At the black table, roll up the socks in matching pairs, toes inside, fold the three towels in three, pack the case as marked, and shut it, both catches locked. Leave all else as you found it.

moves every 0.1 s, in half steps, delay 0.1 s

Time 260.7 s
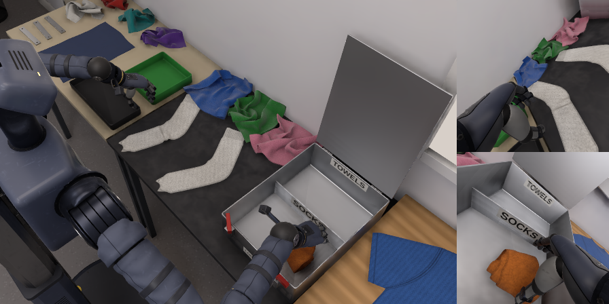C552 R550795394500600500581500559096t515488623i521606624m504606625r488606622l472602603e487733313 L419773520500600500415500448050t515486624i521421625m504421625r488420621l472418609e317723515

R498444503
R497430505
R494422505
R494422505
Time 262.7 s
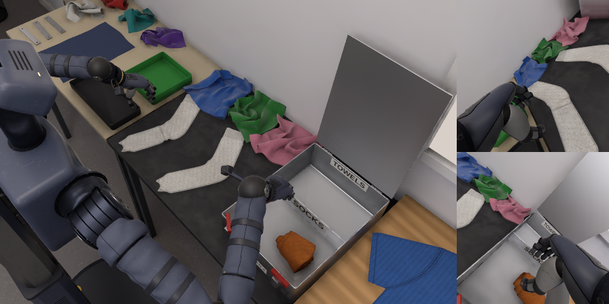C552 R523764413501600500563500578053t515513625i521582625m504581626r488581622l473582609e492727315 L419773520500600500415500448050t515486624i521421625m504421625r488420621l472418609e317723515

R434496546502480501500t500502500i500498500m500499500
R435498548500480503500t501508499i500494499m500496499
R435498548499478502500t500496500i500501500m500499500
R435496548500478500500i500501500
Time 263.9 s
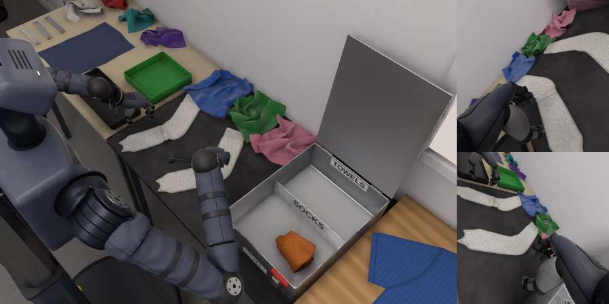C552 R480770442500600500514500599049t515515624i521579625m504579625r488580622l473582610e493747342 L415792513500600500412500452050t515486624i521421625m504421625r488420621l472418609e315726512

R433528541500472500500 L486566475500506500500
R433526541502472501500 L491550484
R431526542502472501500 L497532493
R431526542500472500500 L498524499
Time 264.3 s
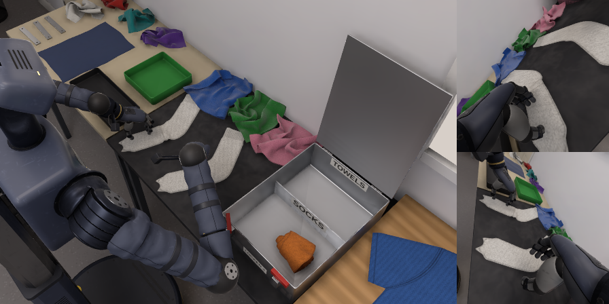C552 R466776450500600500494500600049t515515624i521579625m504579625r488580622l473582610e490753353 L413804509500600500411500455050t515486624i521421625m504421625r488420621l472418609e314731509

R431526542500472500500 L500522500
R431526542500474500500 L500522500
R437524539502476501500 L498522499
R461514524502484501500 L498514499
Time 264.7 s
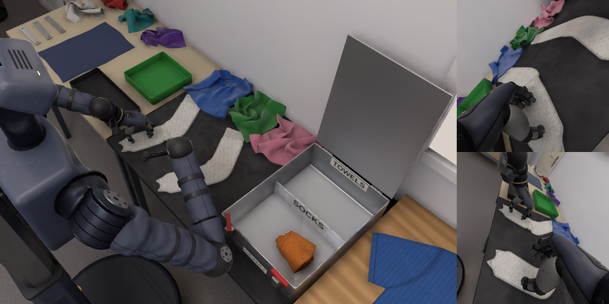C552 R451782460500600500474500597049t515515624i521579625m504579625r488580622l473582610e486758365 L413809509500600500411500455050t515486624i521421625m504421625r488420621l472418609e315734508

hold
L498504499500500500500
R501500498
hold
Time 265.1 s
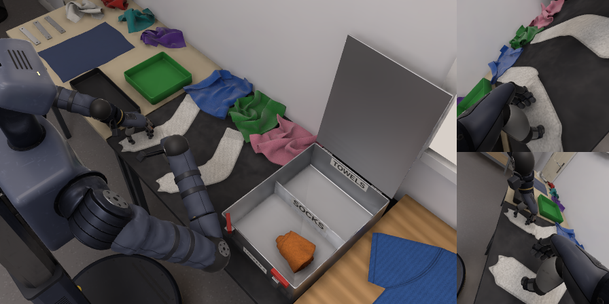C552 R448783461500600500469500595049t515515624i521579625m504579625r488580622l473582610e485759369 L413810509501600500411501455050t515486624i521421625m504421625r488420621l472418609e315735507

hold
L493504495t500500501
L489504492
L484504491m500499501
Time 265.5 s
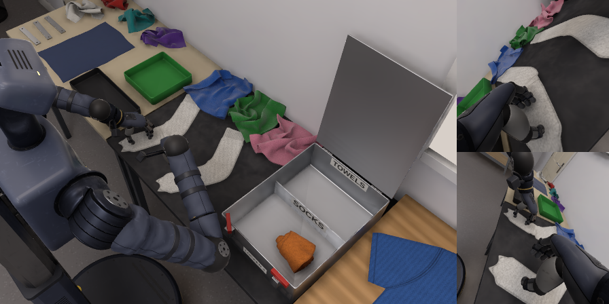C552 R448783461500600500470500595049t515515624i521579625m504579625r488580622l473582610e485759368 L412810508501600500411501455049t515485624i521421625m504421625r488420621l472418609e315735507

L482504490
L482504490t501502500
L482504490t501503500
L482504490m501501500
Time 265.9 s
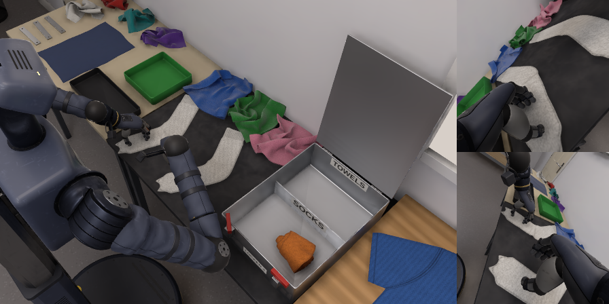C552 R448783461500600500470500595049t515515624i521579625m504579625r488580622l473582610e485759368 L409810506501600500411501455049t515485625i521421625m504420626r488420621l472418609e312733507

L482504490i501500500
L482504490
L484504491m500501500
L489504495
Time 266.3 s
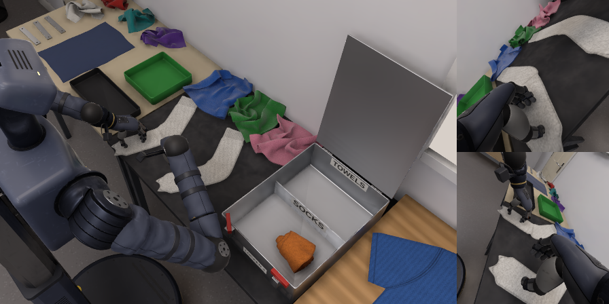C552 R448783461500600500470500595049t515515624i521579625m504579625r488580622l473582610e485759368 L406810504501600500411501455050t515486625i522420625m505420626r488420621l472418609e310731506

hold
Lt500502499i499500500m499501500
hold
L498502499
L500484500i500501500
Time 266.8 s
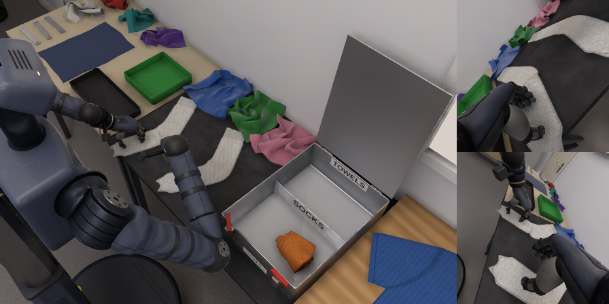C552 R448783461500600500470500595049t515515624i521579625m504579625r488580622l473582610e485759368 L405810504500600500411501455051t515487624i521420625m504421625r488420621l472418609e309731506

L502466501
L506454502t500499501
L510454502500502500500m500499500
L537464503500510500500
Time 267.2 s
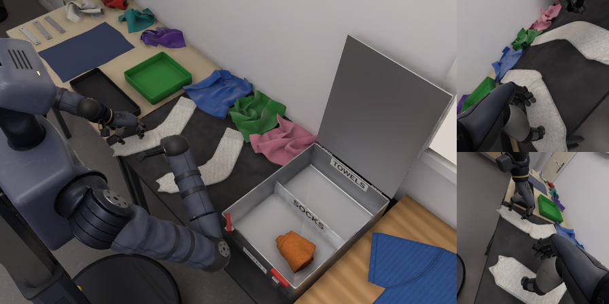C552 R448783462500600500470500595049t515515624i521579625m504579625r488580622l473582610e485759368 L406803504500600500411500455051t515487624i521421625m504421625r488420621l472418609e309728507

L564476503500518500500t500499500i500499500
L578484503500522500500
L583484504500524500500
L581484503500524500500e568524521
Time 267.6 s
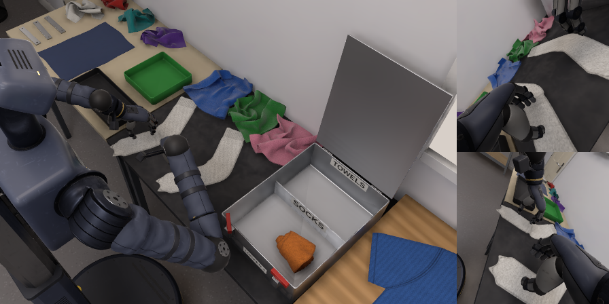C552 R448783462500600500470500595049t515515624i521579625m504579625r488580622l473582610e485759368 L419798505500600500405500467050t515486625i521421625m504420625r488420621l472418609e316732510

L580484504500524500500
L580484504500524500500
L578482503500522500500
L578484503501522498500
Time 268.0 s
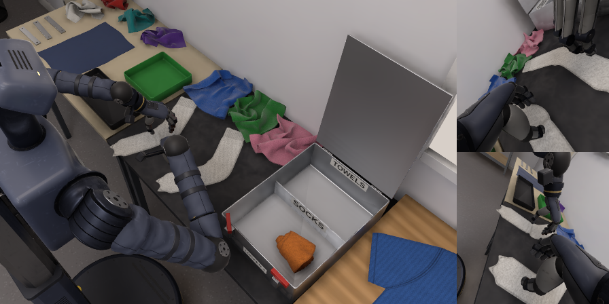C552 R448783461500600500470500595049t515515624i521579625m504579625r488580622l473582610e485759368 L436794506500600500401500485050t515486625i521420625m504420625r488420621l472418609e331737514

L578484503501524498500
L580484504498524499500
L579486502500522500500
L578498496501520498500
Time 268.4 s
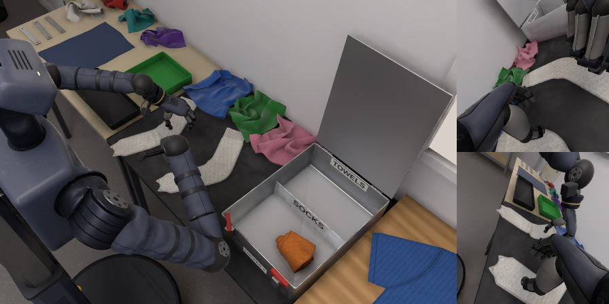C552 R448783461500600500470500595049t515515624i521579625m504579625r488580622l473582610e485759369 L453791507500600500400500502050t515486625i521420625m504420625r488420621l472418609e348738516

R500504500 L576512489501518498500
R498518499 L572520487500516500500
R500536497 L574520485500514500500
R501544498 L574520485501514498500
